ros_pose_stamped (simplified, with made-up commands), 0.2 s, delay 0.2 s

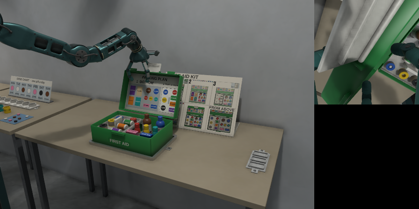R 555 461 1068, 7 13 -99, -45 -88 -15, 89, tips 0 -53 152, 46 26 152, -45 26 153. Base. Camera 680 -907 1391, -3 94 -33, 100 3 -3
pose: {position: {x: 0.5552, y: 0.4614, z: 1.0679}, orientation: {x: -0.970, y: 0.233, z: -0.017, w: 0.071}}
gripper: {position: 0.0887}
thumb: {thumb_x: 0.0000, thumb_y: -0.0530, thumb_z: 0.1524}
index: {index_x: 0.0456, index_y: 0.0263, index_z: 0.1521}
middle: {middle_x: -0.0453, middle_y: 0.0262, middle_z: 0.1528}
base: {forward: 0.0000, left: 0.0000, turn_left: 0.000}

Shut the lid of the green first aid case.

pose: {position: {x: 0.5445, y: 0.4409, z: 1.0801}, orientation: {x: -0.971, y: 0.229, z: -0.016, w: 0.071}}
gripper: {position: 0.0750}
thumb: {thumb_x: 0.0000, thumb_y: -0.0449, thumb_z: 0.1520}
index: {index_x: 0.0358, index_y: 0.0207, index_z: 0.1516}
middle: {middle_x: -0.0364, middle_y: 0.0211, middle_z: 0.1513}
